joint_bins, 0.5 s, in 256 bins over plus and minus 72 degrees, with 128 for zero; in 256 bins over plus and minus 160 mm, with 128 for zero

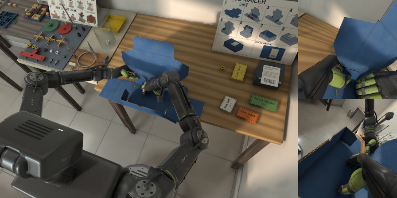R joints 56 17 -55 70 78 -73 -54, 530 -14 898, 5 0 -100, -1 100 0, 76, tips 15 1 125, 21 93 126, 4 92 126, -12 93 122, -28 94 107. L joints 80 40 -115 75 22 18 143, 593 95 937, -7 -92 -39, -99 1 16, 2, tips 16 -41 121, 21 -58 124, 4 -57 123, -12 -62 121, -28 -58 110. Torso joints 468. Base. Camera 50 -325 1866, 40 29 -87, 37 -92 -14

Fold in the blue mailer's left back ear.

128 128 128 128 128 128 128 89 130 156 124 127 111 127 128 118 126 128 121 128 128 121 129 131 128 124 128 128 130 132 48 128 143 130 128 114 129 128 116 130 128 119 128 128 119 128 128 128 128 128
